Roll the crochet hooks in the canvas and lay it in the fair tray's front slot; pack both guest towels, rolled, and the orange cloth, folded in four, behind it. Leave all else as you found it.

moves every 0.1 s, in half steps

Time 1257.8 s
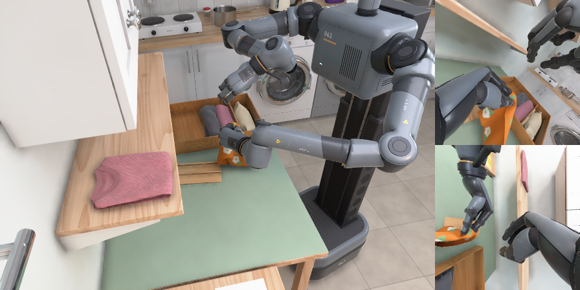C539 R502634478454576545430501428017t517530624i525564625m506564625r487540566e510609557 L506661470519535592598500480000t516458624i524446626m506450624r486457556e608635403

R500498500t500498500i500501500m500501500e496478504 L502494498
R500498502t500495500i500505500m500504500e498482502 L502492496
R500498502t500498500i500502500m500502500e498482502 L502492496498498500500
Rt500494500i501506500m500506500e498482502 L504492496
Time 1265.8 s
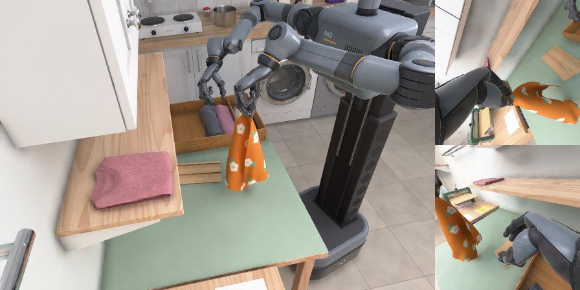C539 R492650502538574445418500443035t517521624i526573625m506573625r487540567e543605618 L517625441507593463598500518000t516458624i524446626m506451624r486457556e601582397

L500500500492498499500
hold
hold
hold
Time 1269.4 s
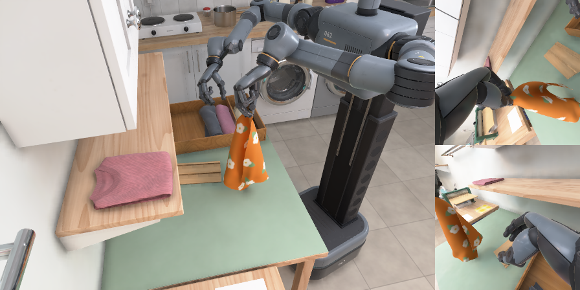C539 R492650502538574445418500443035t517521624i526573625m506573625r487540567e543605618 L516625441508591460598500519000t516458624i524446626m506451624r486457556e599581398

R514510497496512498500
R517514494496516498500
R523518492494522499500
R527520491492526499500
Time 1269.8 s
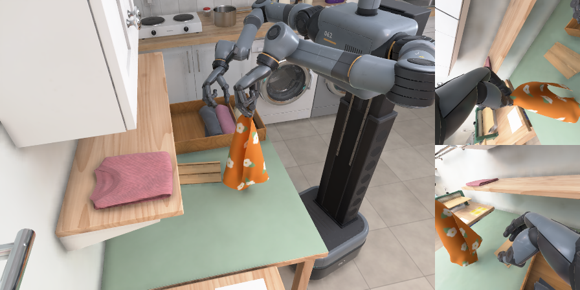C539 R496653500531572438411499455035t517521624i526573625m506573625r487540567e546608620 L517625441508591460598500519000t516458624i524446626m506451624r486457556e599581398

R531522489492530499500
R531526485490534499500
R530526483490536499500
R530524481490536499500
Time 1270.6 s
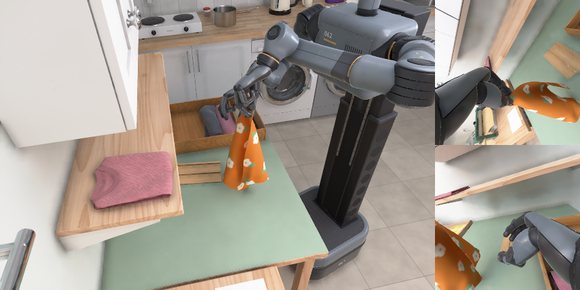C539 R507663492495560421400499506035t517521624i526573625m506573625r487540567e579658604 L517625441508591460598500519000t516458624i524446626m506451624r486457556e599581398

R523522471490534499500
R523522469492532501500
R521522466492530505500
R520522462492528505500e555520430
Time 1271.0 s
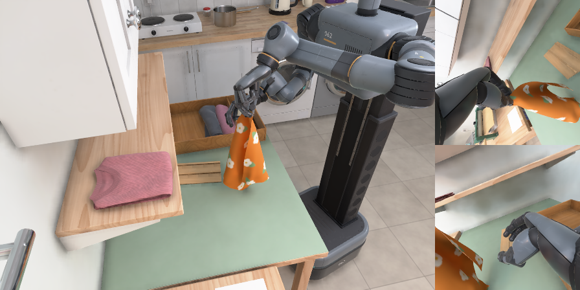C539 R511668485474555420405500531035t517521624i526573625m506573625r487540567e596667586 L517625441508591460598500519000t516458624i524446626m506451624r486457556e599581398

R520522458492528505500e530514441
R520522458492530505500e509512449
R518522456492528505500e493512452
R518520456492528505500e483512452
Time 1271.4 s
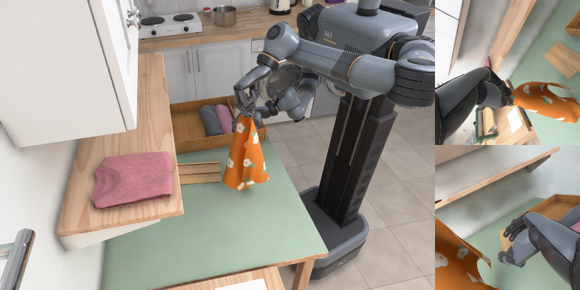C539 R514672476455549425414499551035t517521624i526573625m506573625r487540567e599670574 L517625441508591460598500519000t516458624i524446626m506451624r486457556e599581398

R516520458492530505500e475512450
R514518460492530505500e474510446
R512518465492528505500e486508443
R511518469492526505500e496504442
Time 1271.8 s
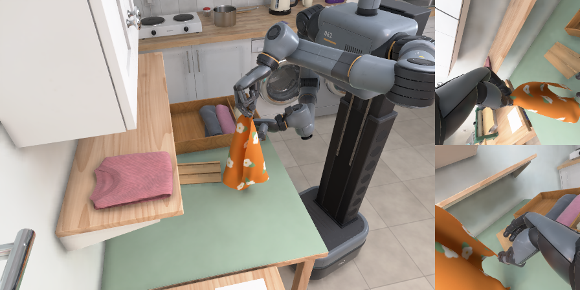C539 R517676467437543435428500569035t517521624i526573625m506573625r487540567e595672562 L516625441508591460598500519000t516458624i524446626m506451624r486457556e599581398

R505516473496518502500e491500455
R500514478498508500500e481500472
R490514479e470502481
R482514480500500500500e470502483
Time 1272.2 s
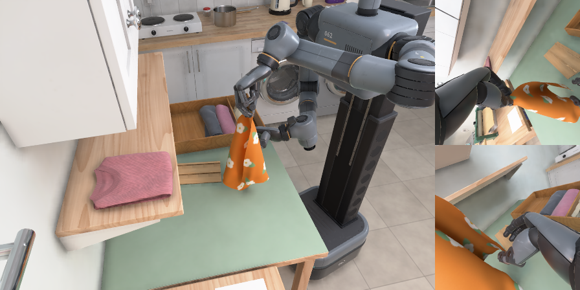C539 R517680462431540440435500576035t517521624i526573625m506573625r487540567e591673555 L517625441508591460598500519000t516458624i524446626m506451624r486457556e599581398

R476512482
R476510486
R481508490e481500490
R483506492e475500495
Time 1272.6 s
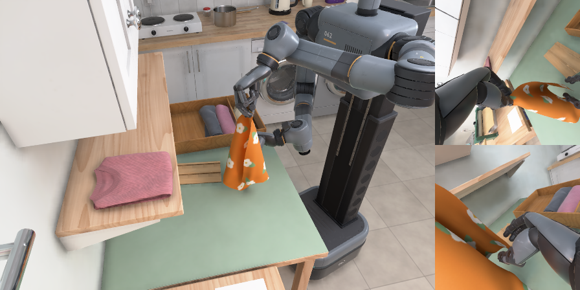C539 R512682459431540440434500576035t517521624i526573625m506573625r487540567e586673552 L517625441508591460598500519000t516458624i524446626m506451624r486457556e599581398

R485504495e476500497
R490502497e478500498
Re486500499
hold
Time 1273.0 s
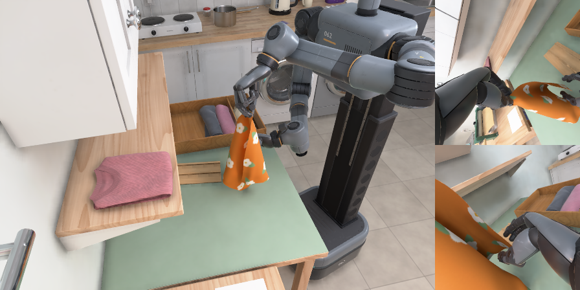C539 R509683458431541440434500575035t517521624i526573625m506573625r487540567e582673551 L516625441508591460598500519000t516458624i524446626m506451624r486457556e599581398

hold
R500500500
Rt500503500i500499500m500499500
Rt500508499i500497500m500497499r500500499
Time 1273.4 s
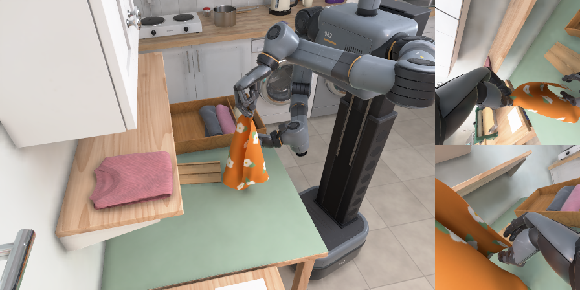C539 R509683458431541440434500575033t517522624i526572625m506572625r487540567e581673551 L517625441508591460598500519000t516458624i524446626m506451624r486457556e599581398

Rt500504500i500495500m500495500r500500501
Rt500503500i500498500m500498500r500501500
Rt500499500i500498500m500499500r500500501
Rt500502500i500498500m500499500r500500499
Ri500497500m500497500r500499500
Ri500499500m500499500r500500499
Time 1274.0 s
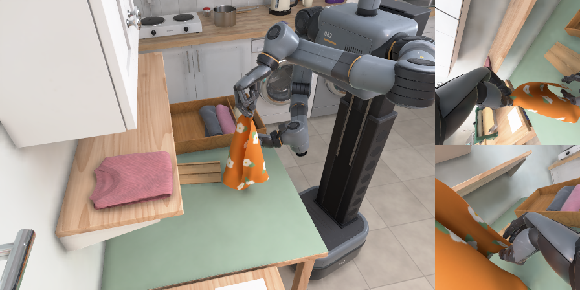C539 R509683458431541440434500575023t517527623i525567625m506567625r487540566e581673551 L517625441508591460598500519000t516458624i524446626m506451624r486457556e599581398

Rt500506499i500497499m500497499r500500499
Rt500501500i500499500m500499500r500501500
Rt500504499i500497499m500497499r500500499
Rt500500501i500498501m500497501r500500501
Rt500502500i500499500m500499500
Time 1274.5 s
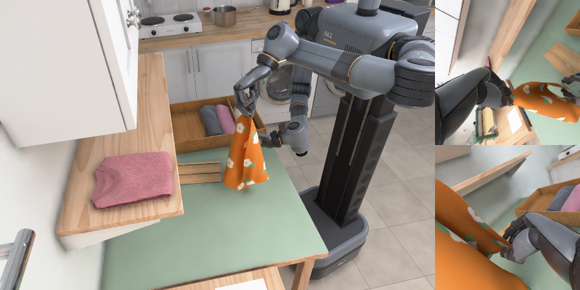C539 R509683458431541440434500575016t517531623i525564624m506564624r487540566e581673551 L517625441508591460598500519000t516458624i524446626m506451624r486457556e599581398

Rt500499500
Rt500502500i500498500m500499500
Rt500506498i500496499m500496499r500500498
Rt500502500i500497500m500496500r500500501
Rt500502500i500499500m500499500r500500499
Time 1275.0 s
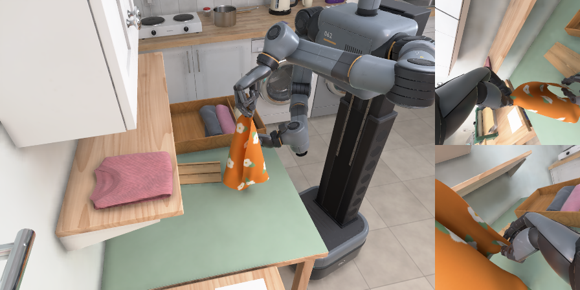C539 R509683458431541440434500575009t517535622i525561624m506561624r487540566e581673551 L517625441508591460598500519000t516458624i524446626m506451624r486457556e599581398

Rt500498501m500500501r500500501
Rt500501500i500499500m500499500
Rt501506498i500497499m500496499r500500498
Rt500502500i500497500m500497500r500500501
Rt500501500i500499500m500499500r500500501
Rt499497502i500501501m500500501r500500501
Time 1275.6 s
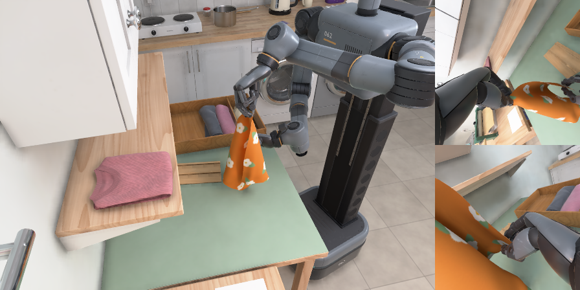C539 R509683458431541440434500575005t517537623i525558624m506558624r487540567e581673551 L517625441508591460598500519000t516458624i524446626m506451624r486457556e599581398

Rt500499500i500501500m500499500
Rt500505498i500497499m500496498r500500498
Rt500502500i500499500m500499500r500500499
Rt500504499i500498499m500499499r500500499
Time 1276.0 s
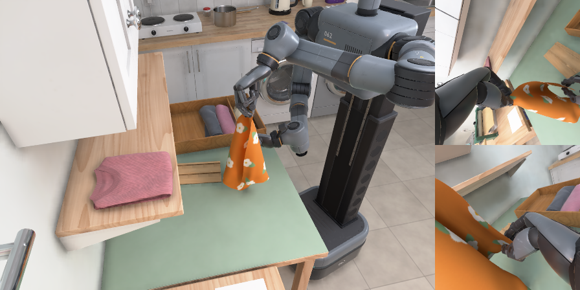C539 R509683458431541440434500575001t517539622i524557624m506556623r487540566e581673551 L517625441508591460598500519000t516458624i524446626m506451624r486457556e599581398

Rt500500501i500498501m500497501r500500501
Rt500501501i500497501
Rt500501501i500497501m500497501
Rt500503501i499494500m500495501
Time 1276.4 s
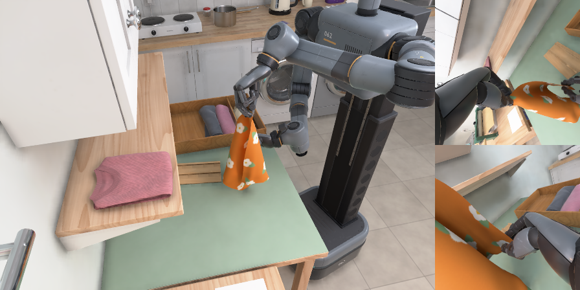C539 R509683458431541440434500575000t517539623i524555625m506553625r487540566e581673551 L517625441508591460598500519000t516458624i524446626m506451624r486457556e599581398

Rt500504500i499494499m500495500
Rt500506500i499493499m500495500
Ri500496499m500497499
Rt501511497i499492498m500494497r500500499
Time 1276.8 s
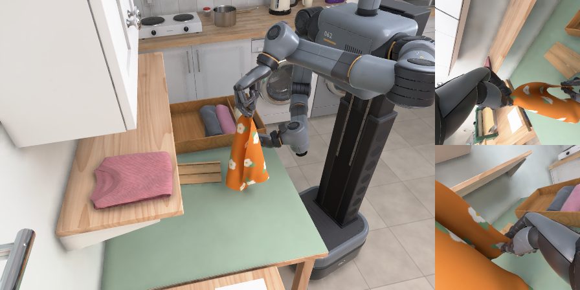C539 R509683458431541440434500575000t517539625i524553626m506551626r487540566e581673551 L517625441508591460598500519000t516458624i524446626m506451624r486457556e599581398

Rt502517494i499489496m500491495r500500497
Rt502519493i499488496m500490495
Rr500500497
Rr500500497
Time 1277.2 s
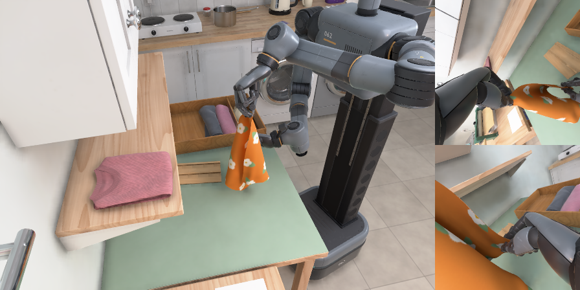C539 R509683458431541440434500575000t517539625i524551625m506549626r487540563e581673551 L517625441508591460598500519000t516458624i524446626m506451624r486457556e599581398

Rr500500497
Rr500500497
Rr500500497
hold
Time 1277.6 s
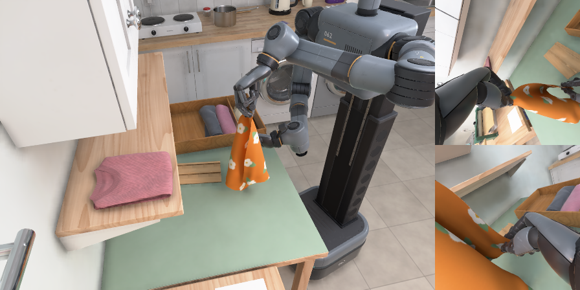C539 R509683458431541440434500575000t517539625i524551625m506549626r487540559e581673551 L517625441508591460598500519000t516458624i524446626m506451624r486457556e599581398

Rr500501498
hold
Rr500501499
Rr500501499
Rr500501499
Rr500501499
Re474498505
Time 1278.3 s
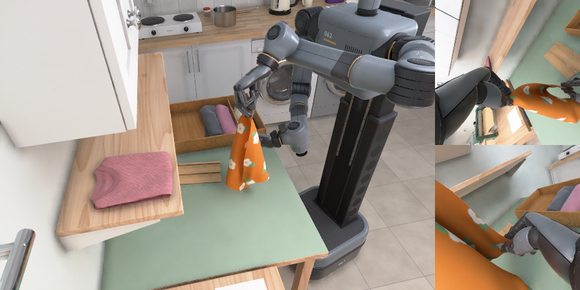C539 R509683458431541440434500575000t517539625i524551625m506549626r486542557e581673551 L517625441508591460598500519000t516458624i524446626m506451624r486457556e599581398

Re449496509
Re439492510
R498498502e443492508
R500496504502498498500e465494508
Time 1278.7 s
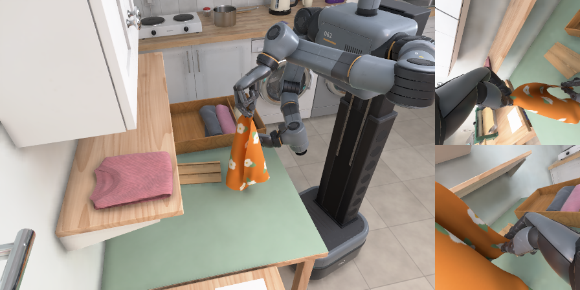C539 R509683458431541440434500575000t517539625i524551625m506549626r486543556e570671554 L516625441508591460598500519000t516458624i524446626m506451624r486457556e599581398

R501494506504496498500 L504498498502500500500
R501490510506494497500 L506498495
R503490514508492495500 L506500495504500498500
R502488518511490493500 L505500493504500498500
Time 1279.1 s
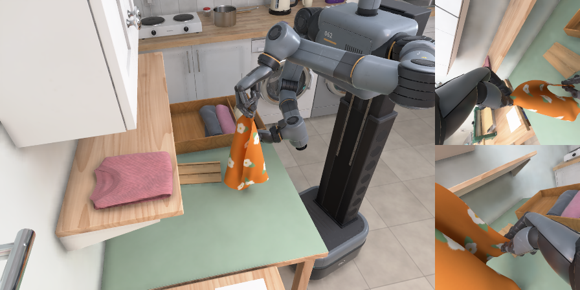C539 R510681460436546439430498572000t516539625i524551625m506549626r486543556e568671557 L517625440509592462598499519000t516458624i524446626m506451624r486457556e600581397

R500486520513490493500 L507502491504500498500
R502482522513486493500 L509502491506500497500
R504480524515484490500 L509502491508500497500
R505480526517484490500 L511502491506498497500
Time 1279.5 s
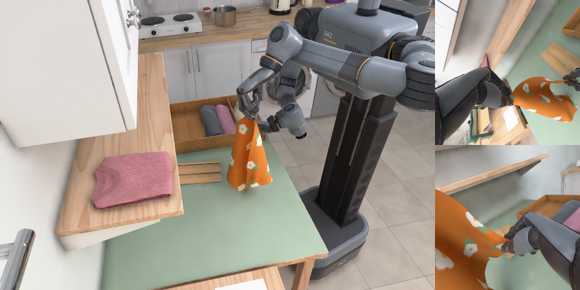C539 R511677465446557438423496563000t516539625i524551625m506549626r486543556e567671564 L519625438510594466598496519000t516458624i524446626m506451624r486457556e604582395

R504480524517484490500 L511502491506498497500
R502480522517484490500 L509504489506500497500e517494494
R502480522517484490500 L509504489508500497500
R504480522517484490500 L509504489508500497500
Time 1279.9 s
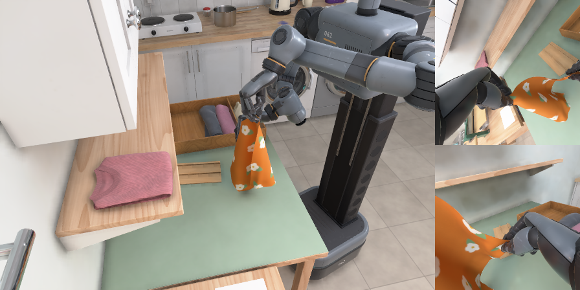C539 R512674470459569440415494552000t516539625i524551625m506549626r486543556e566670570 L522626436512595471598493519000t516458624i524446626m506451624r486457556e608581394

R504480522517486490500e484494518 L511506489506498497500t502484494
R504480520517486492500 L509508489506498497500
R504480518517484490500 L509510489506500495500
R504480516517484490500 L509510489506500495500
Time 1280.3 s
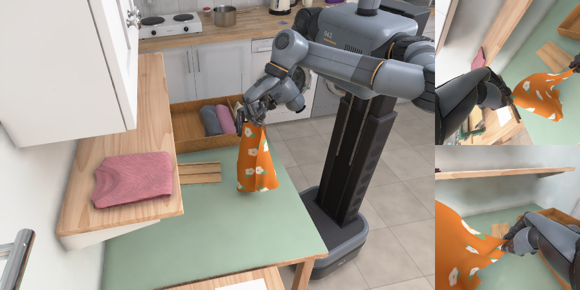C539 R514670475471579446409495541000t516540625i524551625m506549626r486543556e563668573 L524628434515596475598490519000t516458624i524446626m506451624r486457556e611582392

R504480516517484490500 L509512491508500497500
R506482516517484490500 L511512491508498497500
R505482514517484490500 L511514489506498497500
R505482512517484490500 L509514489506500497500
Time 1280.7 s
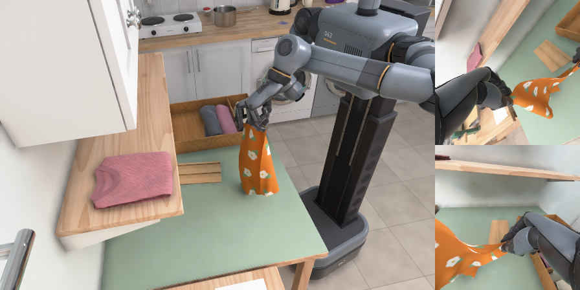C539 R515666478483587454404497529000t516540625i524551625m506549626r486543556e560667573 L526631432517597480597487520000t516458624i524446626m506451624r486457556e614583391

R505482510517484490500 L509516489506500497500
R505482508517484490500 L511518491508498497500
R505484508517484490500e475492489 L511518489508498497500
R507484507517484490500e472490487 L509518489506500497500
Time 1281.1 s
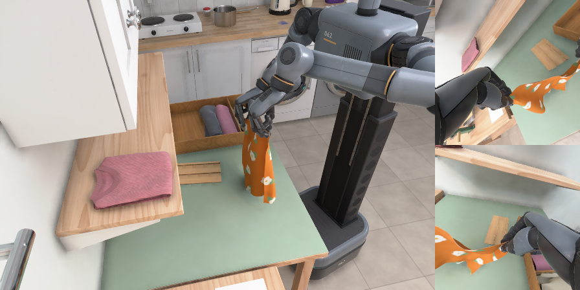C539 R517662481495593464401501516000t515540625i524551625m506549626r486543556e555666570 L528635430519597486597484520000t516458624i524446626m506451624r486457556e618584390

R507482507517484490500 L509520491506500497500
R507482505517484488500 L509522489506500497500
R508482501515484488500e464484482 L509522489508500497500
R508482497515482490500e411444511 L511522489508498497500
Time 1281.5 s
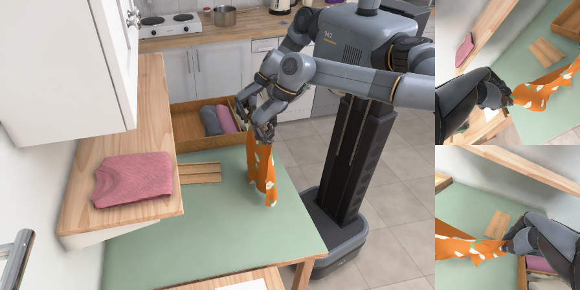C539 R519659482507597476400508504000t515540625i524551625m506549626r486543556e549663566 L530640428522597491596480519000t516458624i524446626m506451624r486457556e622586389

R508482497517482490500e373400531 L511520489506498497500
R504484502517486490500e394400521 L509522491506500497500
R506484501517486490500e424418506 L509522491506500497500
R510482497517484488500e443430496 L511522489506498497500
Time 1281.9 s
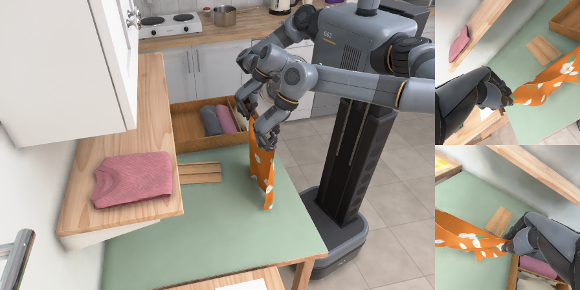C539 R521656482515598490401515494000t515540625i524551625m506549626r486543556e527644571 L532645426524597495596478518000t516458624i524446626m506450624r486457556e625587388

R510480495517484488500e455438493 L511522487508498497500
R508484497515486490500e467450489 L509520489506500497500
R508488497513486493500e475460489 L507518493504500498500
R506490497509490493500e481468490 L506514495504500498500
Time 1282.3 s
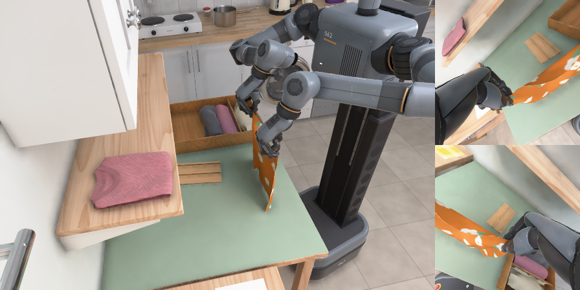C539 R523652482522598503404522485000t515540625i524551625m506549626r486543556e519633568 L534649423525597499595475518000t516458624i524446626m506450624r486457556e627588388

R504490498508492495500e483470492 L506512495504500500500
R504492498506494495500e489480493 L504508496
R504494498504494498500e495492494 L504506498502500500500
R502498498
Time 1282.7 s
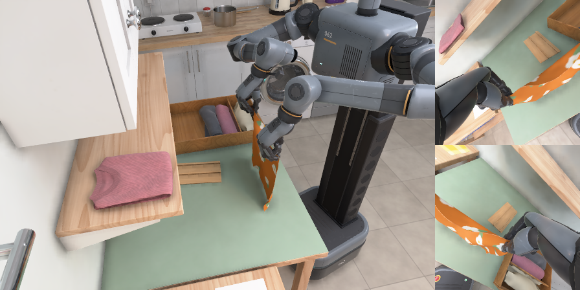C539 R524651481524597508405525482000t515540625i524551625m506549626r486543556e516628567 L535651423526597501595474517000t516458624i524446626m506450624r486457556e629589388

hold
hold
hold
hold
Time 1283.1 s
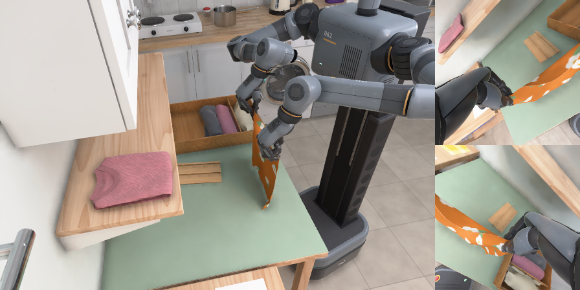C539 R524651481524597508405525482000t515540625i524551625m506549626r486543556e516628566 L535651423526597501595474517000t516458624i524446626m506450624r486457556e629589388

hold
hold
hold
hold
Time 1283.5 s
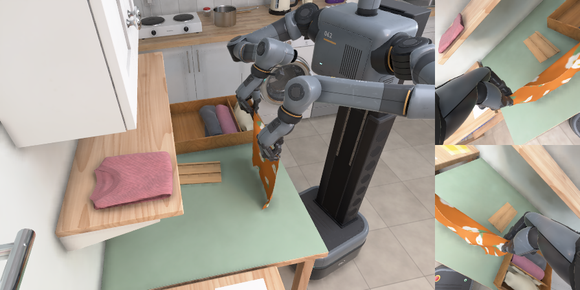C539 R524651481524597508405525482000t515540625i524551625m506549626r486543556e516628566 L535651423526597501595474517000t516458624i524446626m506450624r486457556e629589388

hold
hold
hold
R500498500502500500500e494488501
R502498502e492480501 L502498500498500500500
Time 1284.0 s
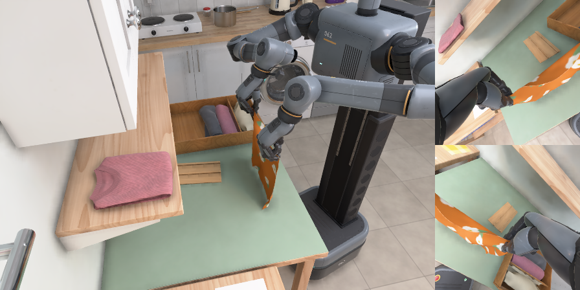C539 R524651481524597508405525482000t515540625i524551625m506549626r486543556e516627566 L535651423526597501595474517000t516458624i524446626m506450624r486457556e629589388

R502496502502500502500e492478499 L502496498496500500500
R502496502502500502500e492478499 L502496498496500500500
R502494502504498504500e490474497 L504494500496500502500
R502494502504498504500e491476495 L504494500494500503500
